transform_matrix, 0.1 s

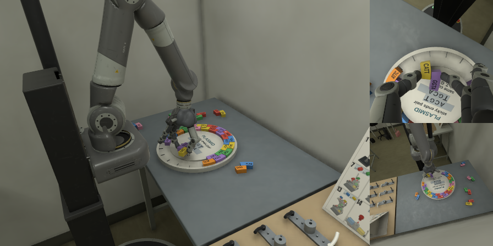R 339 33 82, -14 -3 -99, -37 93 2, 43, tips 0 -35 176, 30 106 172, 0 32 178, -30 106 172. Base. Camera -64 -889 720, 37 80 -47, 88 -46 -9
matrix: -0.918 -0.372 -0.141 0.339 -0.371 0.928 -0.034 0.033 0.144 0.021 -0.989 0.082; gripper: 0.043; thumb: 0.000 -0.035 0.176; index: 0.030 0.106 0.172; middle: 0.000 0.032 0.178; ring: -0.030 0.106 0.172
base: 0.000 0.000 0.000

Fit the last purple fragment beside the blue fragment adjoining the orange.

matrix: -0.780 -0.613 -0.128 0.328 -0.610 0.789 -0.063 0.091 0.140 0.029 -0.990 0.082; gripper: 0.029; thumb: 0.000 -0.025 0.173; index: 0.030 0.109 0.169; middle: 0.000 0.017 0.174; ring: -0.030 0.108 0.170
